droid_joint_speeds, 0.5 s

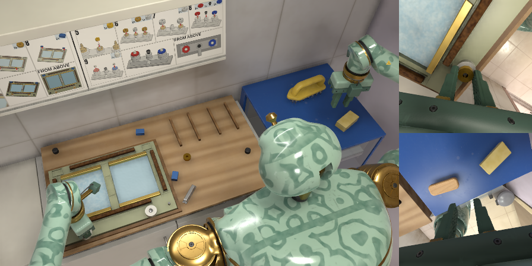R joints 131 76 -100 118 -121 130 11, 400 -366 1059, 0 0 -100, -25 -97 0, 28. L joints 97 101 -94 120 -124 101 -81, 338 487 903, 0 0 -100, -93 -36 0, 25. Torso joints 266. Base. Camera -158 325 1938, 55 -21 -81, -35 -94 1

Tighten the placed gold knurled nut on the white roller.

[0.00, 0.00, 0.00, 0.00, 0.00, 0.00, 0.00, 0.74, -0.14, -0.01, 0.12, -0.01, 0.03, -0.04, -2.01, 1.00, 0.001, 0.000, 0.000, 0.000]
